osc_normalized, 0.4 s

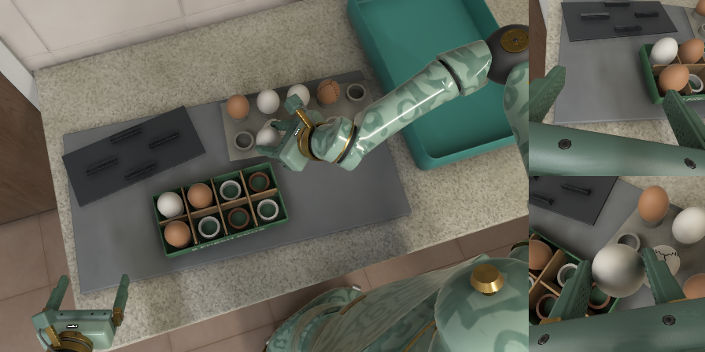R 499 -66 162, 65 28 -71, 40 -92 0, 51. L 448 364 172, 69 -48 -54, -57 -82 0, 100. Base. Camera 188 166 1044, 27 -19 -94, -58 -81 0

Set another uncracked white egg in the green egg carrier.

[-0.037, 0.517, -0.041, 0.007, -0.005, 0.040, 0.11, 0.000, 0.000, 0.000, 0.000, 0.000, 0.000, -0.82, 0.000, 0.000, 0.000]
